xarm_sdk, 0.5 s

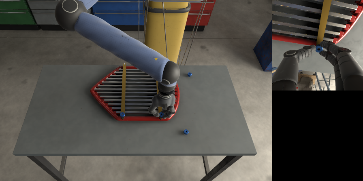R 718 -96 918, 0 0 -100, -12 99 0, 10, tips 0 -17 176, 15 16 177, -15 16 177. Base. Camera 1266 -232 1881, -59 1 -81, -1 100 1
arm.set_servo_cartesian([718.5, -95.5, 918.2, 180.0, 0.1, -173.2])
arm.set_gripper_position(58)
arm.move_thumb(0.0, -16.5, 175.5)
arm.move_index(15.2, 16.3, 177.0)
arm.move_middle(-15.2, 16.3, 177.0)
base.move(0.0, 0.0, 0.0)

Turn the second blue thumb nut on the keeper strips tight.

arm.set_servo_cartesian([714.3, -93.2, 918.9, 179.9, 0.0, -229.8])
arm.set_gripper_position(0)
arm.move_thumb(0.0, 2.3, 166.5)
arm.move_index(15.2, 2.6, 171.5)
arm.move_middle(-15.2, 2.3, 171.3)
